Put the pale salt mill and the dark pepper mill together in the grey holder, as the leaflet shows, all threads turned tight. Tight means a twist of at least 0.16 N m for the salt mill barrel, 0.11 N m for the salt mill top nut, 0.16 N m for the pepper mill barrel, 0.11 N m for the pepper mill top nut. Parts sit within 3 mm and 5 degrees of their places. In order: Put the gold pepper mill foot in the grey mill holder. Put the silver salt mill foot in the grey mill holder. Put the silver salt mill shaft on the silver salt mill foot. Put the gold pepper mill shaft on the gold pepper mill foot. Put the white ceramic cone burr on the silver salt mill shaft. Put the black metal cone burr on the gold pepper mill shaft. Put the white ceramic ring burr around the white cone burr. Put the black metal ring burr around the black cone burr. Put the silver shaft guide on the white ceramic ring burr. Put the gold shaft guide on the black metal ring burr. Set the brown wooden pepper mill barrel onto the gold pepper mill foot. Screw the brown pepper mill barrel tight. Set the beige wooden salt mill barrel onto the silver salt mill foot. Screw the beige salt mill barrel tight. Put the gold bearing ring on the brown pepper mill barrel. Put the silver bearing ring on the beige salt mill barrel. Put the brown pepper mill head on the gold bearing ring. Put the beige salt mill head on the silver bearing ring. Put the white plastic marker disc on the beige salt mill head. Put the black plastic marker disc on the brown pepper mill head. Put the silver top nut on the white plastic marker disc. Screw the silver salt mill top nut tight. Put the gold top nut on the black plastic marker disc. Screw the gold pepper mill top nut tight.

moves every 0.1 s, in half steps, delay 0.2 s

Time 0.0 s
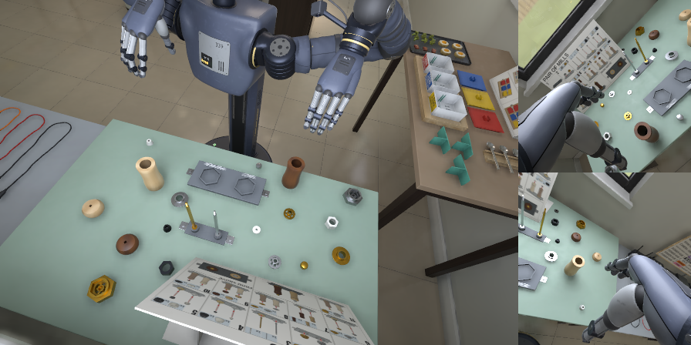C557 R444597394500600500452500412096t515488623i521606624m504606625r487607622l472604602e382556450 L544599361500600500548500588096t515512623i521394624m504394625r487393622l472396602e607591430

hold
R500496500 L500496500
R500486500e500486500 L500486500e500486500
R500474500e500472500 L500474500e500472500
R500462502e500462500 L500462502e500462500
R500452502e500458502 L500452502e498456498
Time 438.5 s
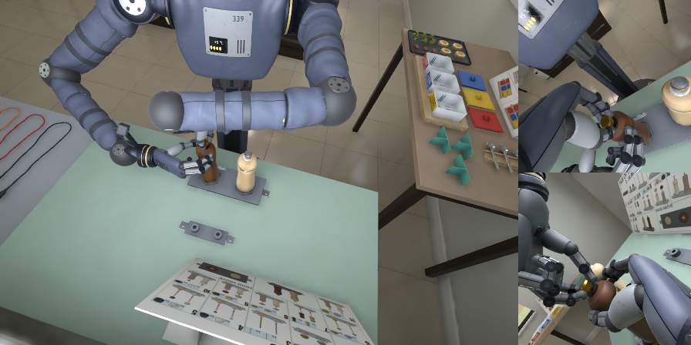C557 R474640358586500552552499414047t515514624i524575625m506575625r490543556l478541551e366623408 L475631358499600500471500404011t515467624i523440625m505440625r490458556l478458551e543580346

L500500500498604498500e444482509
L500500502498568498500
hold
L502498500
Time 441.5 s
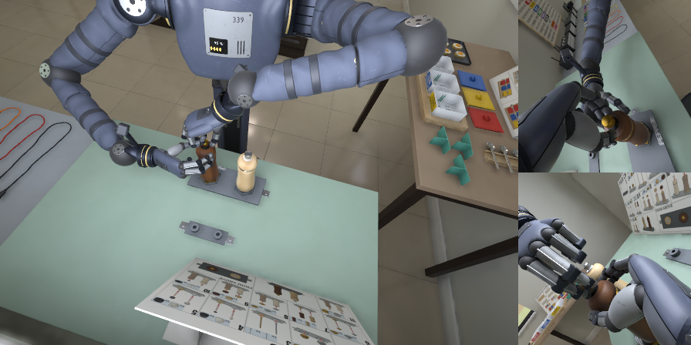C557 R474640358586500552552499414047t515514624i524575625m506575625r490543556l478541551e366624408 L475631358501600500600499500023t515473625i524434625m506434625r490460566l479461559e572552355

L500500496500418500500e492588478
L498498496498406500500
L498498498498396500500
L496500500498390500500
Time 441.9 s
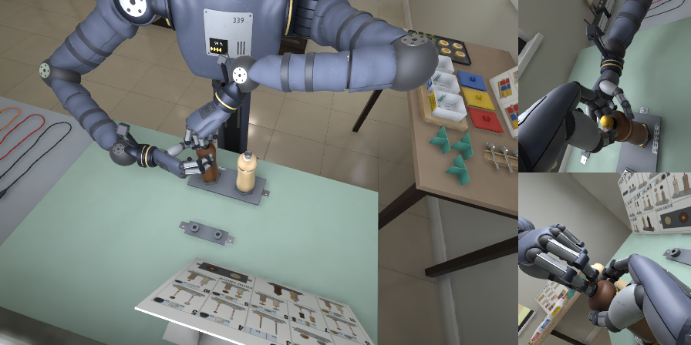C557 R474640358586500552552499414047t515514624i524575625m506575625r490543556l478541551e366624408 L475631359501600501588499548023t515473625i524434625m506434625r490460566l479461559e573563352

L498500502500388498500e378502477
L500500500500386498500e374492487
L500500500498386496500e378486497
L500500500500386496500
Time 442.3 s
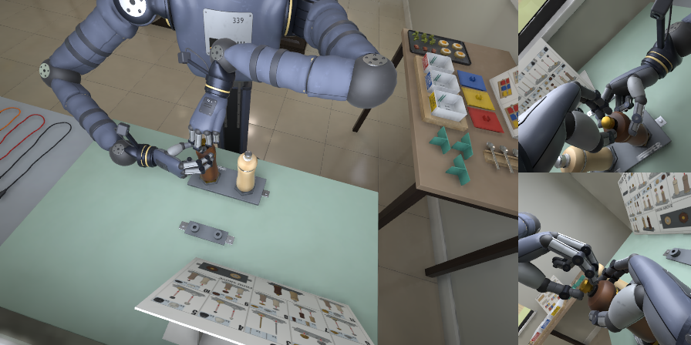C557 R474640358586500552552499414047t515514624i524575625m506575625r490543556l478541551e366624408 L475631359499600501528499596023t515473625i524434625m506434625r490460566l479461559e554568347

L500500500500388496500e416522505
L502500502500412496500e440508507
L502500502500456498500
L500500502500488498500
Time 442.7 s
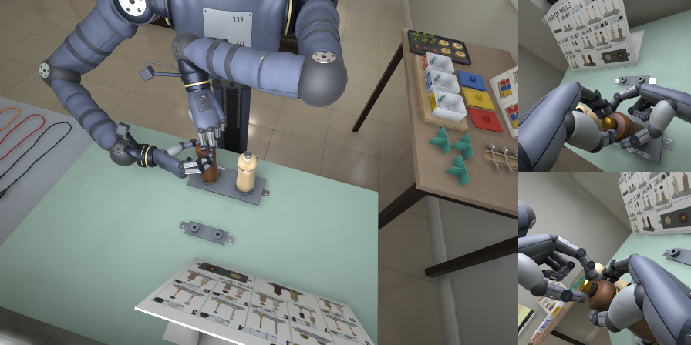C557 R474640358586500552552499414047t515514624i524575625m506575625r490543556l478541551e366624408 L474631358499600500448499585023t515473625i524434625m506434625r490460566l479461559e533569347

hold
hold
hold
Lt500494500i500505500m500504500
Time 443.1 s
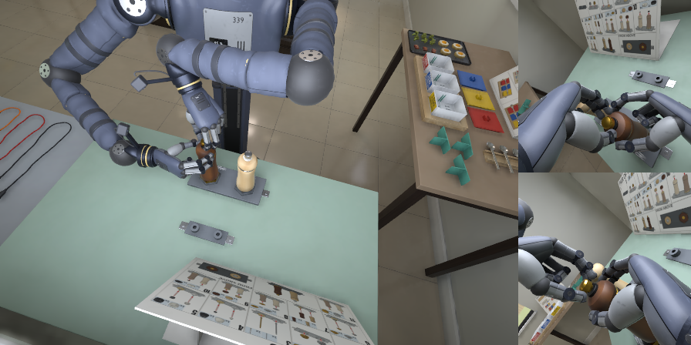C557 R474640358586500552552499414047t515514624i524575625m506575625r490543556l478541551e366624408 L475631359500600500432500574023t515473625i524434625m506434625r490460566l479461559e529569347

L502500500500502500500
Lt500494500m500504500
L500500498500502500500t500500499i500505500m500504500
L500500498t500498499i500502500m500502500
L502500498500510500500t501490497i499503499m500502499r500500499
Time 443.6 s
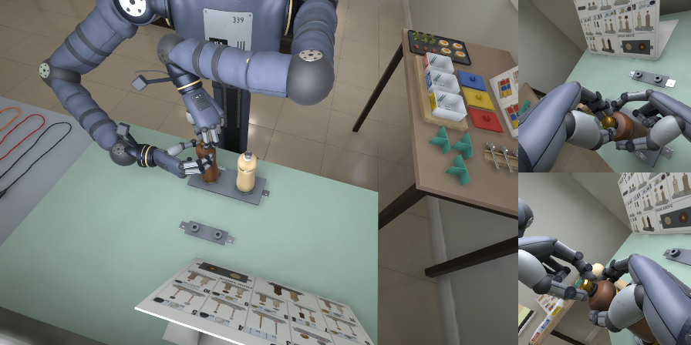C557 R474640358586500552552499414047t515514624i524575625m506576625r490543556l478541551e366624408 L475631359500600500433500574016t515470625i524438625m506438625r490460566l479461559e529569347

L502500500500548500500t502482495i499504498m500504498r500500497l500500498
L500500500502588500500t501486497i499503499m500502499e558484493
L502500500500608500500t501487496i499505498m500503498r500500497l501500497e580492493
L502500500500614502500t500486496i499507498m500504498r500500497l501499497
